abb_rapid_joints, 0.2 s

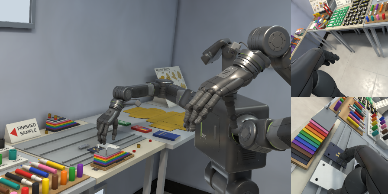R joints 123 86 -116 120 97 -52 -8, 418 -315 48, 0 1 -100, 76 65 0, 62, tips 15 8 124, 24 85 125, 6 85 126, -10 40 66, -21 39 59. L joints 19 112 24 88 110 -89 7, 380 493 355, 0 0 -100, -100 0 0, 96, tips 15 12 123, 21 -106 124, 4 -106 125, -13 -107 122, -28 -104 102. Torso joints 212. Base. Camera 788 1195 556, -32 -93 -19, -95 31 10
T_ROB_R: MoveAbsJ [122.6,85.6,-115.6,120.2,96.7,-52.1,-7.9], vmax, fine, tool0;
T_ROB_R: g_MoveTo 61.6;
T_ROB_R: Set_thumb [14.8,8.1,124.3];
T_ROB_R: Set_index [23.9,84.6,125.4];
T_ROB_R: Set_middle [6.5,84.9,125.6];
T_ROB_R: Set_ring [-9.9,40.2,65.9];
T_ROB_R: Set_little [-21.4,39.2,59.3];
T_ROB_L: MoveAbsJ [19.4,111.9,24.1,87.6,110.0,-88.8,6.5], vmax, fine, tool0;
T_ROB_L: g_MoveTo 96.0;
T_ROB_L: Set_thumb [15.0,12.0,123.1];
T_ROB_L: Set_index [21.1,-105.6,124.2];
T_ROB_L: Set_middle [4.0,-106.2,125.3];
T_ROB_L: Set_ring [-12.6,-106.9,121.5];
T_ROB_L: Set_little [-28.2,-104.4,102.2];
Set_torso [212.4];
Set_base [0.0,0.0,0.0];

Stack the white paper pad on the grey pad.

T_ROB_R: MoveAbsJ [122.2,86.2,-115.5,119.3,98.5,-52.4,-11.7], vmax, fine, tool0;
T_ROB_R: g_MoveTo 61.8;
T_ROB_R: Set_thumb [14.8,8.1,124.4];
T_ROB_R: Set_index [23.8,84.2,125.5];
T_ROB_R: Set_middle [6.4,84.7,125.6];
T_ROB_R: Set_ring [-9.9,40.3,65.8];
T_ROB_R: Set_little [-21.1,39.3,59.3];
